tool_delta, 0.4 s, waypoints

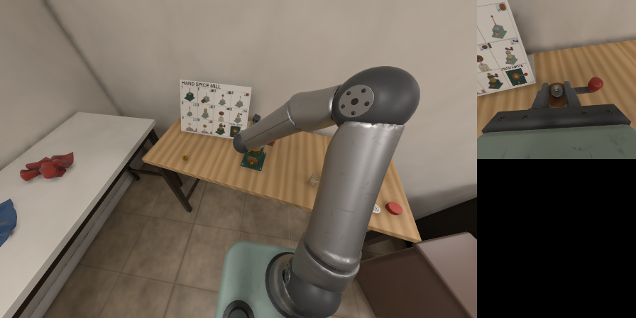R 87 527 558, 31 58 75, 93 -1 -37, 31. Base. Head 9 51. Camera 695, 0 78 63, 100 0 0

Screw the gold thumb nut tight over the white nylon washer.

R497499488500500500503
